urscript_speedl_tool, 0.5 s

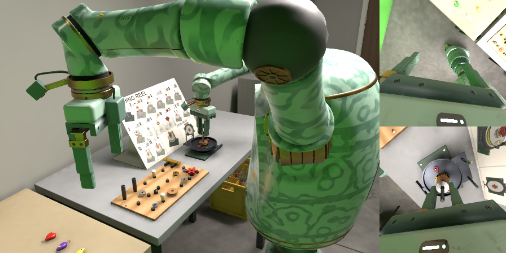R 35 576 1336, 0 100 0, -67 0 74, 30. L -157 270 511, 0 100 0, 17 0 99, 110. Base. Camera 670, -1 38 92, 100 4 0

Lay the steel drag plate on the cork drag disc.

speedl(in_tool([-0.001, 0.000, 0.060, 0.00, 0.00, 0.00]), a=5) # right
rq_move(208) # right
speedl(in_tool([0.000, 0.000, 0.000, 0.00, 0.00, 0.00]), a=5) # left
rq_move(0) # left
set_base([0.000, 0.000, 0.000])
